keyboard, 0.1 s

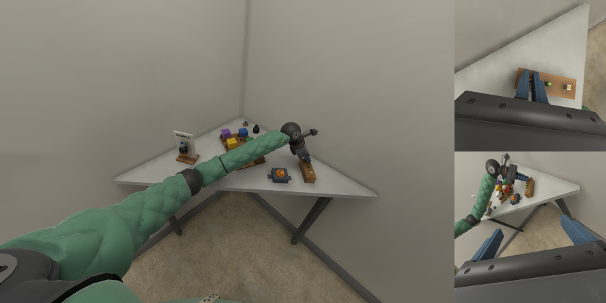R 606 419 162, -42 51 75, 88 44 19, 110. L 410 612 599, 61 79 -5, -8 0 -100, 7. Base. Camera 1526, 0 68 73, 100 1 0

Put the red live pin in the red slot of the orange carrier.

L> a1 r12 x7
